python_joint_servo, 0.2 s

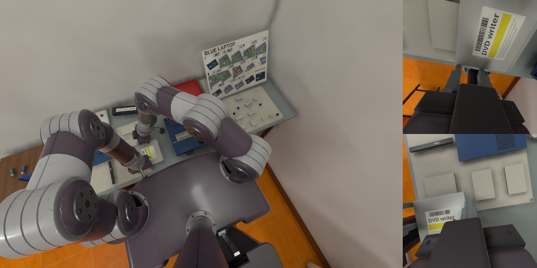R joints -35 58 28 75 86 22 -136, 406 159 50, 1 47 -88, 100 -1 1, 0. L joints -8 5 87 89 26 0 -18, 255 162 50, -2 0 -100, 0 -100 0, 40. Torso joints 809. Base. Camera -3 -22 857, 37 -16 -91, -40 -92 0
right.servo_j([-0.618, 1.005, 0.483, 1.312, 1.497, 0.384, -2.378])
right.gripper.move(0.000)
left.servo_j([-0.142, 0.083, 1.524, 1.556, 0.452, -0.007, -0.313])
left.gripper.move(0.040)
torso.move(0.809)
base.move(0.000, 0.000, 0.000)

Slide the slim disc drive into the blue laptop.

right.servo_j([-0.543, 0.938, 0.568, 1.344, 1.514, 0.407, -2.479])
left.servo_j([-0.296, 0.102, 1.496, 1.536, 0.523, 0.010, -0.230])
